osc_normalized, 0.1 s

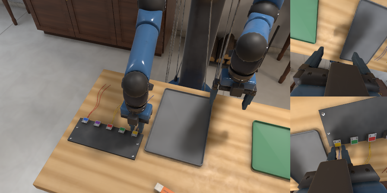R 599 -191 24, 0 0 -100, -8 -100 0, 20. L 510 97 136, 0 0 -100, 0 -100 0, 94. Camera 1045 -62 743, -63 -14 -76, -21 98 0

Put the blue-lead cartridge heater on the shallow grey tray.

[-0.002, 0.000, -0.001, 0.000, 0.000, 0.000, 1.00, 0.000, 0.000, 0.000, 0.000, 0.000, 0.000, -1.00]
